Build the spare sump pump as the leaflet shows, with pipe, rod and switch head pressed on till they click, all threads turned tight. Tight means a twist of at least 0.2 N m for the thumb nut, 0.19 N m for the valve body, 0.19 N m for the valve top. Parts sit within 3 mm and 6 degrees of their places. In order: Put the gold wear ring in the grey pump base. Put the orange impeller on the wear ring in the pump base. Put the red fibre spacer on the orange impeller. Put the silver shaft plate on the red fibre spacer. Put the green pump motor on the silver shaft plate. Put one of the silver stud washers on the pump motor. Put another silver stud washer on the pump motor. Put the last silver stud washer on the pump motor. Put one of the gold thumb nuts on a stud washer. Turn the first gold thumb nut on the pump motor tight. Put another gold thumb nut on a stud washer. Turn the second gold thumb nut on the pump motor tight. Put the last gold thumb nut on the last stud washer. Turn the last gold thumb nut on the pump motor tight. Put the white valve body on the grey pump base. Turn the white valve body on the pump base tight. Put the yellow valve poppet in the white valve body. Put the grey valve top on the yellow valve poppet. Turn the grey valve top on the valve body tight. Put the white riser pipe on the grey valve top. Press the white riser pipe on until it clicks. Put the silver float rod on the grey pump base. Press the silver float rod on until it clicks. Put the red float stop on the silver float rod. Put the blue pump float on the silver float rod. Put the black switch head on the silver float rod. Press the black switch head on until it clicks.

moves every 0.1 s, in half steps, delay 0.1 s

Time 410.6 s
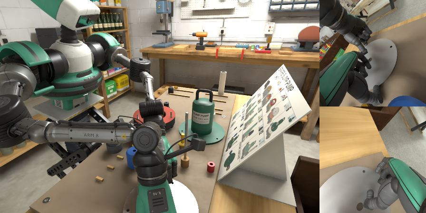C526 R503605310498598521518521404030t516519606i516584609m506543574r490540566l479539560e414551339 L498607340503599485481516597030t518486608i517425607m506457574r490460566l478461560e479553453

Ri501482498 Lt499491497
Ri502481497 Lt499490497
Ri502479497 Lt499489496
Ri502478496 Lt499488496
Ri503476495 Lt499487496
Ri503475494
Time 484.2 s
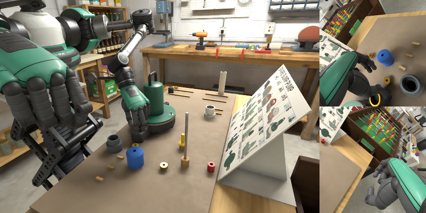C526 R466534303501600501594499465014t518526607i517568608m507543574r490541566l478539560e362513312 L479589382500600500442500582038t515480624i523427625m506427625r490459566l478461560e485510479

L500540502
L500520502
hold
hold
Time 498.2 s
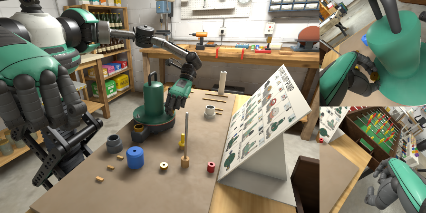C526 R465533302501600501594499465014t518526607i517568608m507543574r490541566l478539560e362513312 L513587417483599497530508595022t516473625i524436626m507436626r490460565l479461559e483521504

L498498500498438500500i500506500m500500499
L500500500498482500500t500494499i500504499m500504498
L502502500500536500500t501483496i499507497m499509496r500499498l500500498
L502502500502580500500t502474492i498511495m499513495r500500497
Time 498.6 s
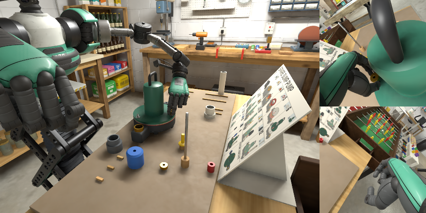C526 R465533302501600501594499465014t518526607i517568608m507543574r490541566l478539560e362514312 L513586417484599494516508598017t516470624i524439625m507438625r490460566l479461559e481520508

L502500498500598500500t501475491i498513495m499513495l501500497e521518384
L499500496500602500500t501474490i498514495m499514494r500500497
L500500498502604500500t500475490r500500497l501499498
L498500498502598502500i497514495l501499498
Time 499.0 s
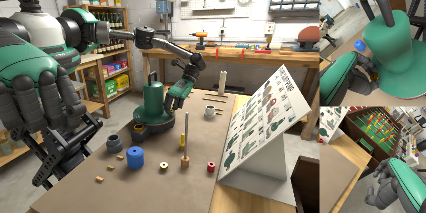C526 R465534302501600500594499465014t518526607i517568608m507543574r490541566l478539560e362513312 L513587417484599506578509561014t517468624i524439625m505438625r490460562l479460556e484524482

L498498498502560502500m500514494r500500497l500500498
L498498498502522500500t499475490l500500498
hold
Lr500499498l500499498
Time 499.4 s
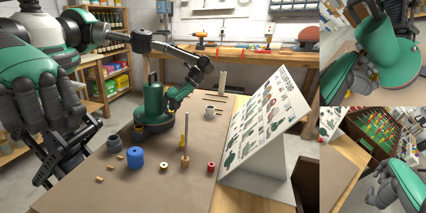C526 R465534302501600501594499465014t518526607i517568608m507543574r490541566l478539560e362513312 L512587417486598511592509538015t517469624i524440625m506439625r490460559l479460553e482524469

hold
L500498500
Lr500499499l500499499
hold
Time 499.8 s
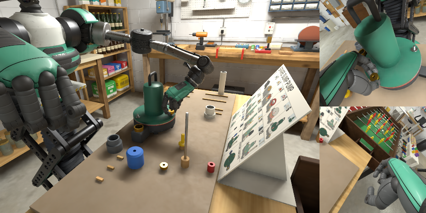C526 R465534302501600501594499465014t518526607i517568608m507543574r490541566l478539560e362513312 L512587417486598511592509538015t517469624i524440625m506439625r490459557l478458552e482524469

L500498498
Lt499474489i498512495r500499499
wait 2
Lt499486496i499506498m500507497
Lt500500501i499500500m500501500
Lt500501500i500499500m500499500
L500500500t500501500i500498500m500498500
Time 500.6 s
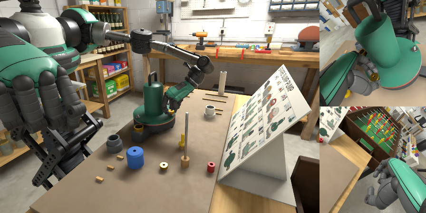C526 R465534302501600501594499465014t518526607i517568608m507543574r490541566l478539560e362513312 L512587417486598511592509538019t517472625i524438625m506437625r490458556l478458551e482524469

Lt500501499i500498500m500498500
Lt499502500i500498500m500497500
Lt499503500i500497500m500497500
hold
Lt499501500i500497500m500498500r500501504l501502502
Ll500501503
L500500500500478500500t499499500r500501507l501502506e509492533
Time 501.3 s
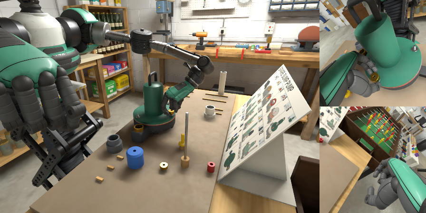C526 R465534302501600501594499465014t518526607i517568608m507543574r490541566l478539560e362513312 L513587417486598511592509538026t516475624i524434625m506433625r490459558l478459552e482524469

L502500500500438500500r500501505
L503498504498408500500r500501504l500500503
L501496506498398498500r500500502l500500502e504486649
L501496504498398498500t500495500i500504500m500505500r500500502l500500502
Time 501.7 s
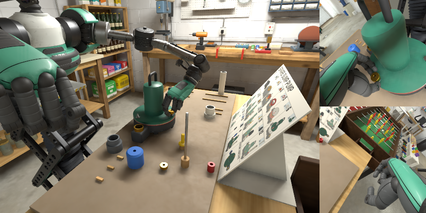C526 R465534302501600501594499465014t518526607i517568608m507543574r490541566l478539560e362513312 L513587417483598504563508577026t515474624i524433625m506433625r490460564l478460558e484522493

L500498502496398499500e482476620
L498498500496420501500t500495500i500504500m500505500
L498496500496458501500t500501500i500505500m500505500
L500498498498508500500i500499500m500505500
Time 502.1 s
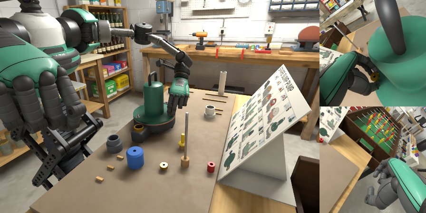C526 R465534302501600501594499465014t518526607i517568608m507543574r490541566l478539560e362514312 L513586417484599493506508600020t514472625i524437625m506438626r490460566l479461559e481518511

L500500498500560500500m500506500
L500500498502592500500t501490498i499503499m500502498e521522398
L497502496502602502500t501481495i498509498m500506496r500500497l500500498
L495500497500604502500t500491498i499504499m500503498r500500499l500500499
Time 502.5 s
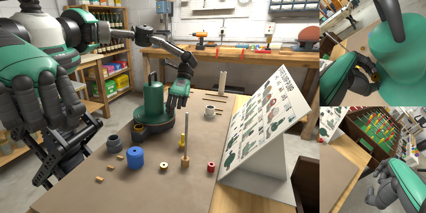C526 R465533302501600500594499465014t518526607i517568608m507543574r490541566l478539560e362513312 L513586417483599501550508586018t516472625i524437625m506440626r490460566l479461559e484523492

L496500499500604500500t499502500i500499500m500500501r500500501l500500501
L496498499502556500500t500504500i501497500m500499501r500500502l500500501
L498500502502476500500t500504500m500498501e507490533
L503502506502420498500t500503500i500496500m500497500
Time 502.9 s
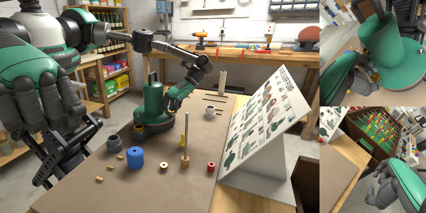C526 R465534301501600501594499465014t518526607i517568608m507543574r490541566l478539560e362513312 L512587416485598509586509551022t516475625i524436625m506440626r490460566l478461559e484524478

L503498508500400500500t500503500i500496500m500496500
L501496506498396500500t499492500i499505500m500507499e490482639
L501498504498396498500t499492499i500505500m500506499
L498498500498420498500t500492500i500505500m500501499
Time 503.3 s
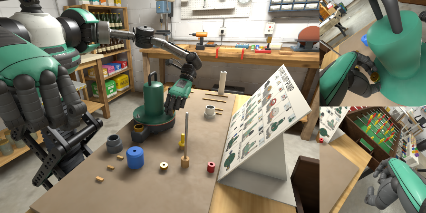C526 R465534302501600501594499465014t518526607i517568608m507543574r490541566l478539560e362514312 L513587417483599498531508595021t515473625i524435626m506438627r490460566l478461559e482520506

L498496500496458501500t500498500i500501500m500502499
L498498500498508500500t503487496i499505498m500507497r500500499
L500500498500560500500t504476492i498510496m500512495r500500497l501500497e515512441
L499500496502592500500t505470488i498514495m499516493
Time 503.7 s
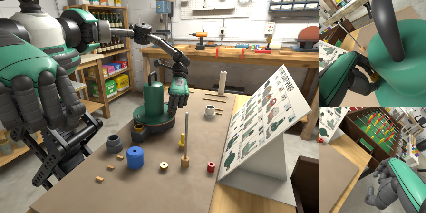C526 R465533302501600501594499465014t518526607i517568608m507543574r490541566l478539560e362514312 L513587417484599494516508598017t515470625i524438625m506440626r490460566l478461559e482520506

L497498494500600502500t503472489r500500497
L497498496500602502500t501485496i499507498m500507497r500500499l500499500
L496498499502602500500t498500500i500499500m501498500r500500502l500500502e491506346
Lt498501500i499498500m501497500r500500502
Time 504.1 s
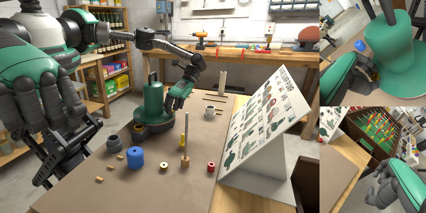C526 R466534302501600500594499465014t518526607i517568608m507543574r490541566l478539560e362514312 L513587417483598506579509561015t517470625i524438625m506441625r490460563l479460557e484524477

L498498502502476500500t499502500i499498500m500497500
L501500506500420500500t499501499i500497500m500497500
L503498508500400498500t500501499i500497500m500497500e503486641
L503498506500398498500t500497500i500504501m500505500r500500501l500500501e490478635
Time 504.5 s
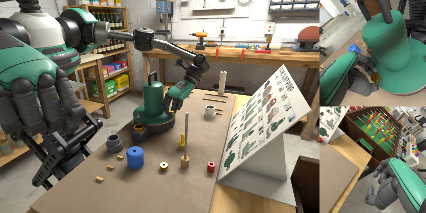C526 R465534302501600501594499465014t518526607i517568608m507543574r490541566l478539560e362513312 L513587417483598504564508576022t515474625i524435625m506437625r490460565l479461558e484523493

L500498502498396498500t500499500i500504500m500505500
L498498500496418501500i500505500m500500499
L498496500496458501500t500494499i499503499m500503498
L500498500500508500500t502482495i499508497m500507496r500499498l500500498e503498491
